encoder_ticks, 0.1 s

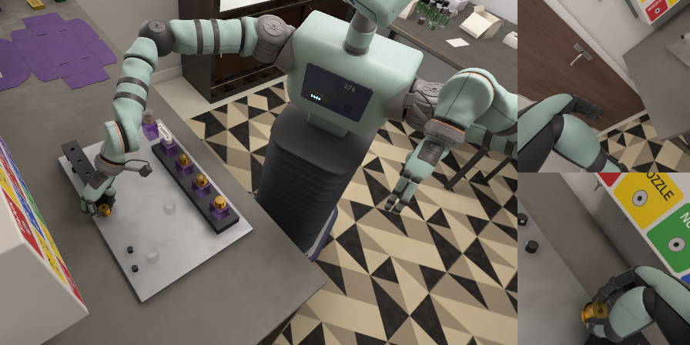R joints 87 68 -88 79 80 -53 71, 664 -348 48, 0 0 -100, 98 -19 0, 18, tips 12 24 104, 20 53 105, 5 55 105. L joints 98 92 -45 134 128 -110 104, 414 227 310, 0 0 -100, -100 0 0, 81, tips 13 10 103, 18 -89 104, 3 -90 105. Torso joints 183. Base. Camera 905 119 784, -60 -22 -77, -49 86 14
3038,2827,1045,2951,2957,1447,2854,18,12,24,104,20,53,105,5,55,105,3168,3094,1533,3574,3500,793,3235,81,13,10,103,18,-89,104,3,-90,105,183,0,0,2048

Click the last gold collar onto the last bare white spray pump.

3075,2861,1062,2983,3012,1400,2828,3,14,36,101,19,46,103,5,50,103,3168,3095,1533,3575,3500,793,3236,81,13,10,103,18,-89,104,3,-90,105,183,0,0,2048
